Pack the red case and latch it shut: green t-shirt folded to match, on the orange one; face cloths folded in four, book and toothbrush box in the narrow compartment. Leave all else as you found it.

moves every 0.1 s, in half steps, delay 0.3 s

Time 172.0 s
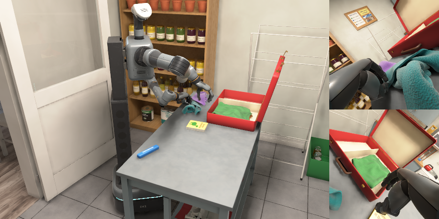C526 R562694686499600500599501487046t516516624i526578625m506578625r485578621e515612607 L540730744538587532433550445003t518458619i525440623m506436623r486437621e463688793

Lt499506502i500499501m500501500r500498500
Lt500501501r500503500
Lt501490497i500505498m500503499
Lt501486496i499507498m500504499
Lt501487496i499507498
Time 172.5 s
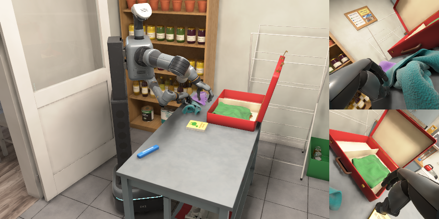C526 R562694686499600500599501487046t516516624i526578625m506578625r485578621e515612607 L540730744538587532433550445014t517468623i525437625m506437624r486437621e463688793

Lt502485494i499508497m500505498
Lt502484493i499510496m500505498r500501500
Lt502484492i499511496m500505498r500502500
Lm500504499
Lt503486493i499512495m500504499r500502500
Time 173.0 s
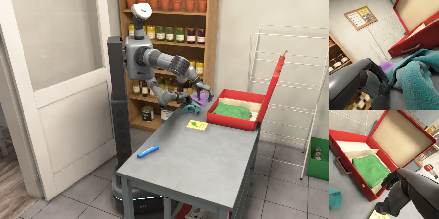C526 R562694686499600500599501487046t516516624i526578625m506578625r485578621e515612607 L540730744538587532433550445000t518453619i524444623m506443622r486442621e463688793

Lt504485493i499513495m500505499r500502500
hold
Lr500502500
Lt504484492i499514494m500505498
Li499515494
hold
Lm500505498r500501500
Lm500506498
hold
Lt504483491
Li499515494
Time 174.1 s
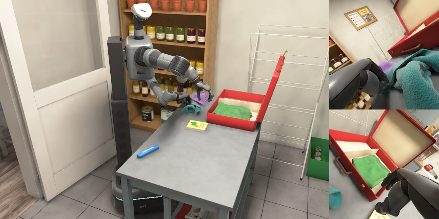C526 R562694686499600500599501487046t516516624i526578625m506578625r485578621e515612607 L540730744538587532433550445000t516451619i524444624m506446623r487447621e463688793

Lr500501500
hold
Lm500506497
Lt504482491i499515493
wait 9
L501492502498502501500
L501482502497502502500
L502478503497504502500
L502478503497506502500
L502478503498506504500
L502480503498506504500
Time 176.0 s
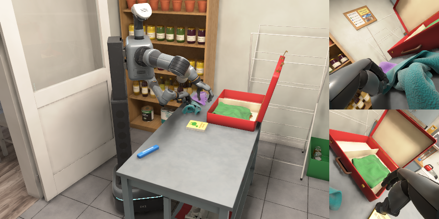C526 R562694686499600500599501487046t516516624i526578625m506578625r485578621e515612607 L540728744538587531432549445000t516450619i524444624m506446623r487448621e462687794

L502482503498508504500
hold
hold
hold
L499494498498500501500
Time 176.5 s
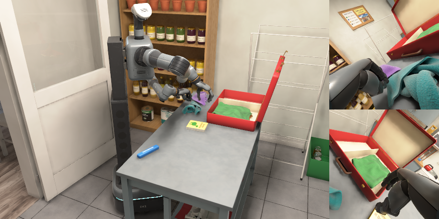C526 R562694686499600500599501487046t516516624i526578625m506578625r485578621e515612607 L540723745537589526427545448000t516450619i524444624m506446623r487448621e462686798

L497490499496498505500t503487493i499512495m500504498r500499500
L497490499495498508500t501502499i500503499m500498500r500495500
L496492498495498508500t500513503i500497501m500495502r499493500
L498494497494498506500t500521503i501489501m500490501r499493499
L499496498494498506500t500514503i501494501m500495501r500495500
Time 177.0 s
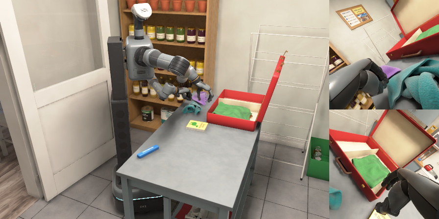C526 R562694686499600500599501487046t516516624i526578625m506578625r485578621e515612607 L540721745535590525426543448000t516450619i524444624m506446623r487448621e462686799

L497494499495498508500t500512501i501492500m500493500r499492500
L497494499495498508500t500505500i500497500m500497500r500495500
L499496498494498509500t500508500i501493500m500492500r499491500
L500498500494498509500t500503500i500497500m500497500r500496500
L500498500494500509500t500507501i501493500m500493500r499492500
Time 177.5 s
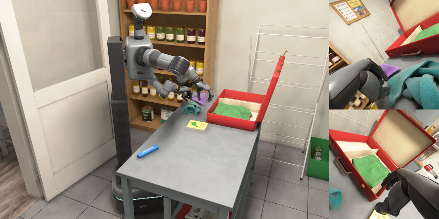C526 R562694686499600500599501487046t516516624i526578625m506578625r485578621e515612607 L539720744529594521425535444016t516469623i525436625m506437625r486438621e461686798

L497498499494500509500t501502501i500498500m500498500r500497500
L498500501494500509500t501507501i501493500m500493500r499493500
L500500500494500509500t500507500i501494500m500493500r499494500
L500506500492500510500t500506500
L498512501490500511500
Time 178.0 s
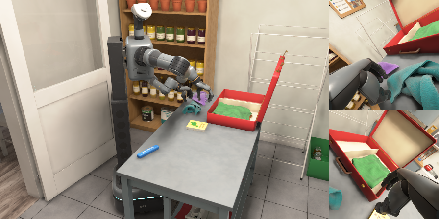C526 R562694686499600500599501487046t516516624i526578625m506578625r485578621e515612607 L539719744521597516423526442033t516478623i526428625m506429625r485428621e460687797

L499518503492500513500r500499500
L500522500492500510500
L502522499494500506500
L500520500498500504500
L500518500499500503500e504498502
